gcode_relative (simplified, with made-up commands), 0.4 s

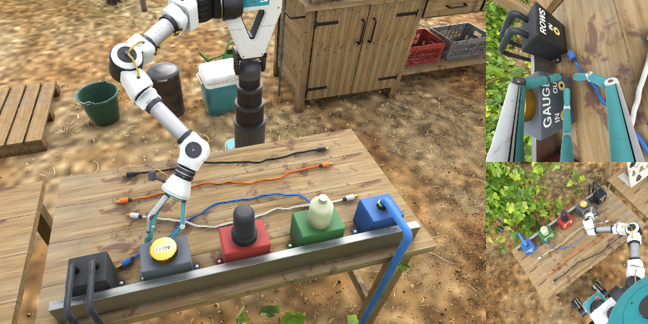R 743 -487 824, 49 -57 -66, -43 50 -76, 30, tips 0 -21 199, 18 10 200, -19 11 200. Base. Camera 1381 -362 1705, -70 16 -69, 24 97 -1

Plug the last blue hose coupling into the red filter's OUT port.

G91 G1 X5.3 Y-35.9 Z-20.5 A0.2 B0.2 C-5.5 S29.8
